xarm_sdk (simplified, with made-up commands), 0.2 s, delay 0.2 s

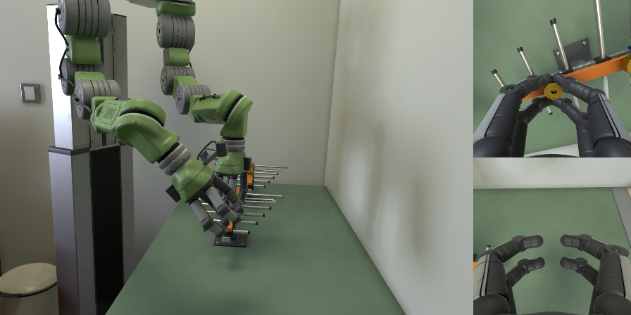R 607 -336 176, 63 29 -71, 42 -91 0, 22, tips 19 -19 131, 18 19 131, -18 19 131, -18 -19 131. L 480 -111 119, 0 0 -100, -4 100 0, 0, tips 20 8 144, 18 -7 144, -18 -3 143, -18 3 143. Base. Camera 907 -941 444, -44 88 -20, 89 45 4
right.set_servo_cartesian([606.9, -335.9, 176.3, -179.9, -44.4, 24.8])
right.set_gripper_position(150)
right.move_thumb(18.5, -19.1, 130.7)
right.move_index(18.4, 19.1, 130.9)
right.move_middle(-18.4, 19.1, 130.7)
right.move_ring(-18.4, -19.1, 130.8)
left.set_servo_cartesian([480.2, -110.5, 118.7, 179.9, -0.1, -177.5])
left.set_gripper_position(0)
left.move_thumb(20.0, 8.1, 144.4)
left.move_index(18.4, -7.3, 144.1)
left.move_middle(-18.4, -2.6, 143.2)
left.move_ring(-18.4, 3.2, 142.9)
base.move(0.0, 0.0, 0.0)

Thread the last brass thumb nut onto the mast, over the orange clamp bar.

right.set_servo_cartesian([607.0, -335.3, 176.3, -180.0, -44.3, 24.9])
right.set_gripper_position(152)
right.move_thumb(18.5, -19.6, 130.6)
right.move_index(18.4, 19.0, 131.0)
right.move_middle(-18.4, 19.4, 130.5)
right.move_ring(-18.4, -19.0, 130.9)
left.set_servo_cartesian([479.1, -108.7, 118.9, 180.1, -0.2, -229.7])
left.move_thumb(18.0, 2.3, 141.9)
left.move_index(18.4, 4.6, 138.6)
left.move_middle(-18.4, 4.9, 139.6)
left.move_ring(-18.4, -3.3, 139.7)
base.move(-0.1, 0.0, 0.0)
